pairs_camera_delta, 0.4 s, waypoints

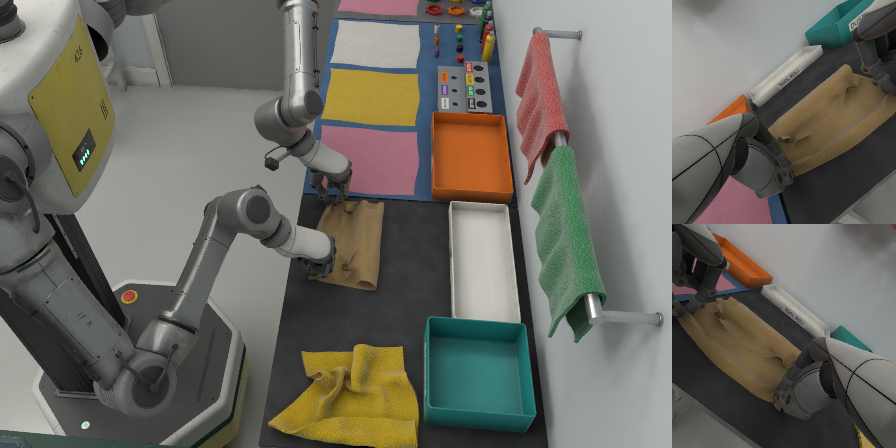R -38 95 1252, 5 64 76, 100 -1 -6, 0, tips 18 45 133, 18 58 134, 7 49 68, -11 46 60. L -9 -53 1376, 3 64 76, -98 -13 14, 0, tips 17 -43 132, 18 -58 133, 7 -49 67, -11 -46 60. Base. Camera 1036, 0 -64 -77

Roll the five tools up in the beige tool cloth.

R: position x=+1 y=-3 z=-3 rotation rx=-0.1 ry=-0.8 rz=+0.7 grip=+1 thumb thumb_x=+1 thumb_y=+13 thumb_z=-5 index index_x=+2 index_y=-12 index_z=-5 middle middle_x=+0 middle_y=+0 middle_z=+0 ring ring_x=+0 ring_y=+0 ring_z=+0 | L: position x=+0 y=-4 z=-4 grip=+1 thumb thumb_x=+1 thumb_y=-11 thumb_z=-4 index index_x=+2 index_y=+9 index_z=-4 middle middle_x=+0 middle_y=+0 middle_z=+0 ring ring_x=+0 ring_y=+0 ring_z=+0 | base forward=+0 left=+0 turn_left=+0.0
